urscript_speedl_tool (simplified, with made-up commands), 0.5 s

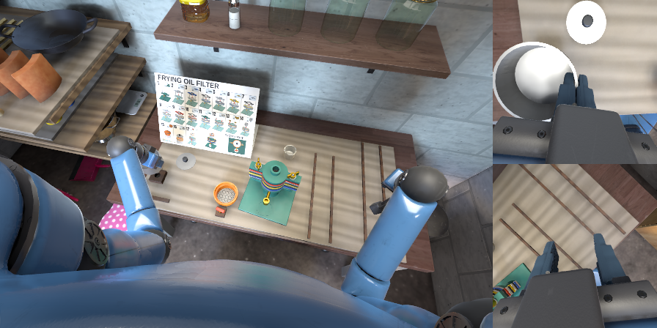R 435 623 265, 36 88 31, 65 0 -76, 50. L -345 793 455, 13 94 31, 91 0 -41, 6. Base. Camera 1734, 0 87 49, 100 0 0

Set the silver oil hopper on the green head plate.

right: speedl(in_tool([0.000, 0.000, 0.000, 0.00, 0.00, 0.00]), a=5)
right: rq_move(119)
left: speedl(in_tool([0.081, 0.189, -0.086, -0.11, 0.01, 0.34]), a=5)
left: rq_move(255)
set_base([0.000, 0.000, 0.000])
